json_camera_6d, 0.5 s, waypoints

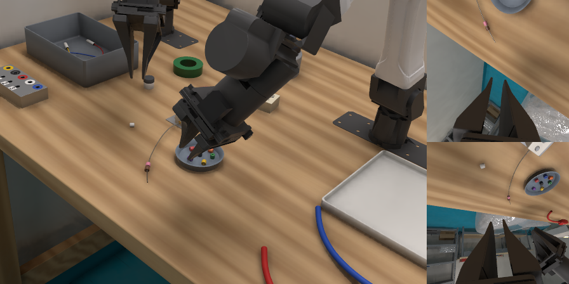R -122 -114 935, -8 100 -5, 100 8 3, 16. L -31 9 804, -69 61 39, 60 78 -17, 18. Camera 556, 9 -83 -56
{"right": {"position": [-0.122, -0.114, 0.935], "rotation": [-0.033, 0.049, 0.998, 0.996, 0.079, 0.029], "gripper": 0.016}, "left": {"position": [-0.031, 0.009, 0.804], "rotation": [0.414, -0.114, 0.903, 0.597, 0.783, -0.174], "gripper": 0.018}}

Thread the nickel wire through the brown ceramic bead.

{"done": true}
